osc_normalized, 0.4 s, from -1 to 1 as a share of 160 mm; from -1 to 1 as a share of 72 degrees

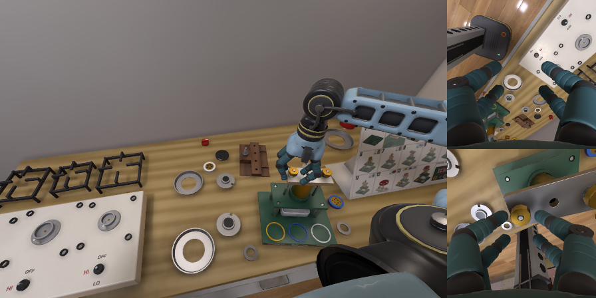R 316 -365 237, -6 6 -100, -72 -69 0, 32, tips 18 -24 131, 19 24 131, -19 24 131, -19 -24 131. L 303 240 424, 0 0 -100, 94 33 0, 49, tips 19 33 131, 19 -33 131, -19 -33 131, -19 33 131. Base. Head -29 46. Camera 123 -39 669, 61 -33 -72, -48 -88 0

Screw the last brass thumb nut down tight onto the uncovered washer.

[-0.004, -0.011, 0.003, 0.000, 0.001, 0.052, 0.43, 0.000, 0.000, 0.000, 0.000, 0.000, 0.000, 0.000, 0.000, 0.000, 0.000, 0.000, 0.000, 0.000, 0.000, 0.000, 0.000, 0.000, 0.000, 0.11, 0.000, 0.000, 0.000, 0.000, 0.000, 0.000, 0.000, 0.000, 0.000, 0.000, 0.000, 0.000, 0.000, 0.000, 0.000, 0.000, 0.000]
